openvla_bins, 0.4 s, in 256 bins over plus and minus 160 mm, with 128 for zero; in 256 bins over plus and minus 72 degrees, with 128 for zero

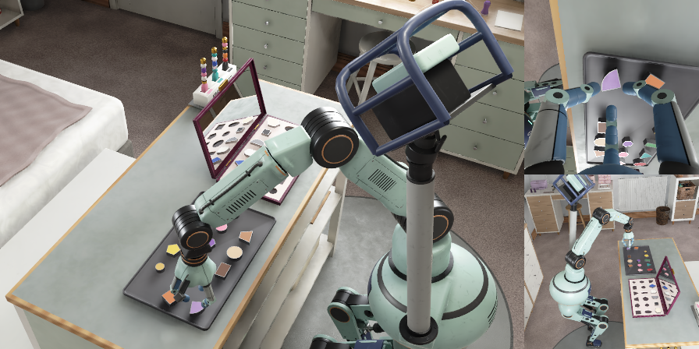R -157 295 1449, -3 72 69, -67 -53 52, 38, tips 0 -27 146, 23 13 147, -23 13 146. Base. Camera 1272, 2 -72 -69

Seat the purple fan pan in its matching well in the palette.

127 133 124 128 130 128 68 128 128 128 128 128 128 128 128 128 128 128 128
